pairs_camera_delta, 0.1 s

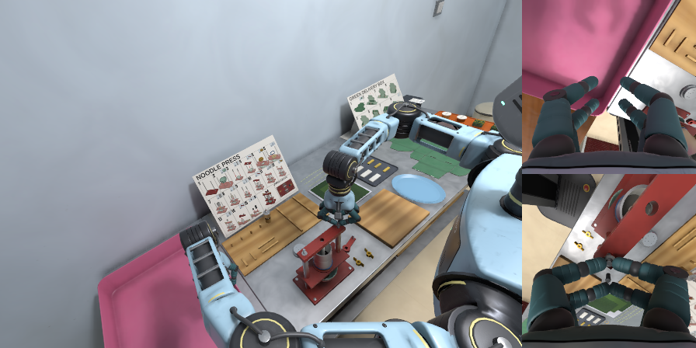R 243 148 768, 17 78 61, -95 -3 31, 5, tips 18 -10 110, 19 11 110, -19 7 108, -19 -6 108. L -108 321 705, 17 77 61, 49 -60 63, 28, tips 18 22 131, 19 -22 131, -19 -23 131, -19 23 131. Base. Camera 832, -17 -78 -61

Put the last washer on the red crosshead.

R: position x=+2 y=+6 z=+5 grip=-5 thumb thumb_x=+0 thumb_y=+3 thumb_z=-2 index index_x=+0 index_y=-6 index_z=-4 middle middle_x=+0 middle_y=-3 middle_z=-1 ring ring_x=+0 ring_y=+3 ring_z=-2 | L: position x=+0 y=+0 z=+0 grip=+1 thumb thumb_x=+0 thumb_y=+0 thumb_z=+0 index index_x=+0 index_y=+0 index_z=+0 middle middle_x=+0 middle_y=+0 middle_z=+0 ring ring_x=+0 ring_y=+0 ring_z=+0 | base forward=+0 left=+0 turn_left=+0.0
